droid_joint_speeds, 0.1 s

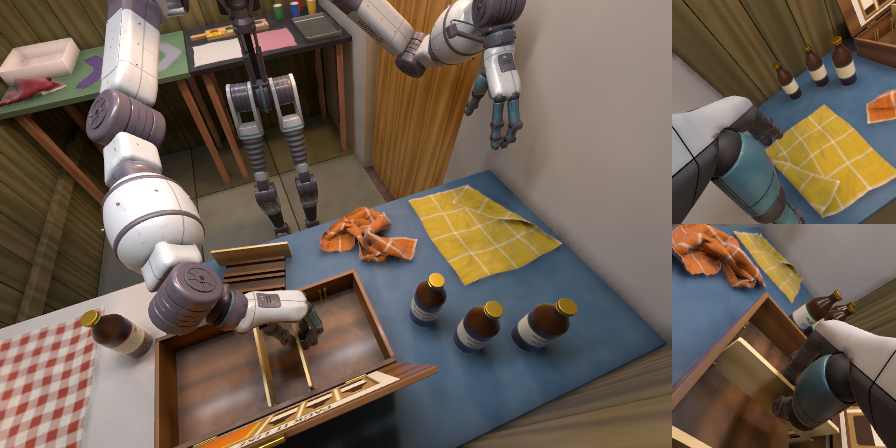R joints 79 11 -59 38 95 -64 -92, 917 -11 85, 28 9 -96, -11 99 7, 1, tips 22 46 153, 30 67 155, 6 68 154. L joints 19 45 22 115 50 -91 4, 569 540 242, 0 0 -100, -100 0 0, 119, tips 21 13 152, 30 -130 154, 6 -130 154. Torso joints 539. Base. Camera 1138 54 717, -61 10 -79, 23 97 -6

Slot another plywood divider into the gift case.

[-0.04, -0.07, 0.04, -0.15, 0.00, 0.03, -0.13, 1.00, 0.000, 0.000, 0.000, 0.000, 0.000, 0.000, 0.000, 0.000, 0.000, 0.00, 0.00, 0.00, 0.01, 0.00, 0.00, 0.01, 0.00, 0.000, 0.000, 0.000, 0.000, 0.000, 0.000, 0.000, 0.000, 0.000, 0.000, 0.000, 0.000, 0.00]
